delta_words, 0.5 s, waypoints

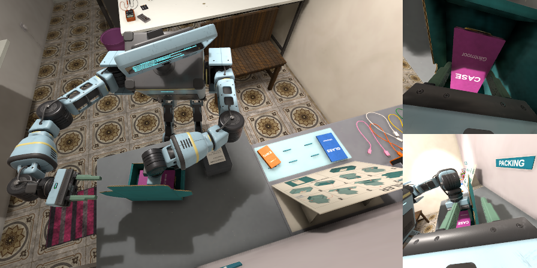R -372 605 146, 99 11 2, 2 0 -100, 50. L -225 794 227, -20 98 0, -2 -1 -100, 79. Base. Camera 862, -4 87 49, 100 4 0

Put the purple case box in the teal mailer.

R right 0 L down 39 near 2 close 2 B500500500
